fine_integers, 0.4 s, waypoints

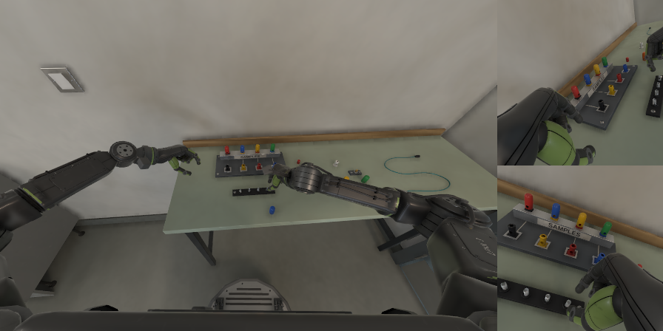R 474 -80 48, 2 32 -95, 100 -7 0, 10, tips 15 29 125, 15 64 126, 6 43 74, -9 40 66, -21 39 59. L 520 220 94, 0 -45 -89, -77 57 -29, 22, tips 15 -21 124, 15 -73 125, 6 -44 74, -10 -40 66, -21 -39 60. Base. Camera 102 2 580, 66 0 -75, 1 -100 0
47405,-7986,4831,-21219,-19807,-3467,1009,1504,2877,12480,1526,6441,12562,614,4331,7398,-945,4023,6629,-2101,3945,5918,51973,21954,9358,12181,-26088,6230,2226,1485,-2091,12399,1500,-7282,12496,643,-4353,7419,-1006,-4029,6587,-2109,-3866,5988,0,0,0

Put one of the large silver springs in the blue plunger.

47377,-7379,2755,-21279,-19883,-3449,965,1510,2828,12498,1510,6498,12520,577,4283,7364,-949,4031,6642,-2083,3937,5911,51978,21933,9348,12181,-26088,6226,2228,1472,-2100,12399,1489,-7260,12492,640,-4364,7441,-1013,-4063,6511,-2080,-3854,5993,-2,0,1
